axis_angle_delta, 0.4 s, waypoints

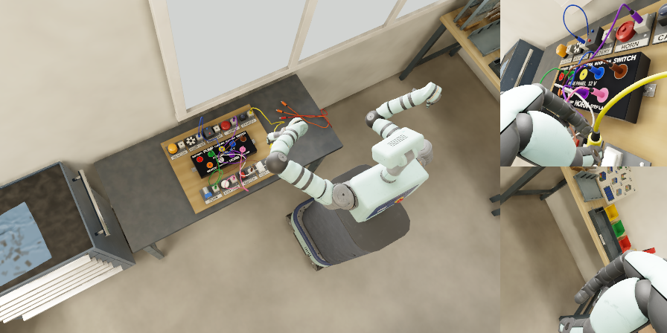R 270 -518 1060, -25 -4 -97, 17 -99 0, 11, tips 13 23 104, 13 55 105, 5 37 62. L 471 299 974, -14 9 -99, -51 -86 -1, 1, tips 12 -30 103, 16 -49 105, 6 -38 52. Base. Camera -66 854 2694, 26 -22 -94, -47 -88 7

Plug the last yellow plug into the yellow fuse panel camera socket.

right position: 0.0 0.0 0.0; rotation: -0.77 -0.61 0.19 0.1; thumb: 0.0 0.0 0.0; index: -0.1 0.1 0.0; middle: 0.0 0.0 0.0
left position: 1.8 4.6 -0.3; rotation: -0.51 -0.86 -0.08 28.1; gripper: 0.0; thumb: 0.3 -1.8 -0.7; index: 0.1 1.8 -0.8; middle: 0.0 0.0 0.0
base: 0.0 0.0 0.0
